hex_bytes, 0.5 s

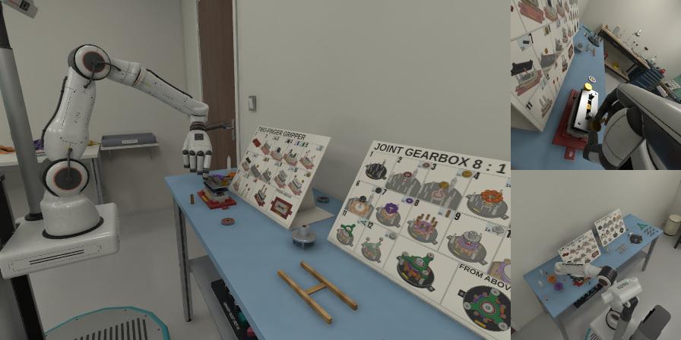R -202 317 1030, -2 100 -4, 19 -4 -98, 14, tips 26 40 155, 25 88 157, 9 63 99, -14 59 88, -30 57 79. Base. Camera 387, 0 26 96, 100 1 0

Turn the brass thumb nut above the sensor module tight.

800800800800800800FCD75587A7F28A47817EE800800800800800800800800800800800800
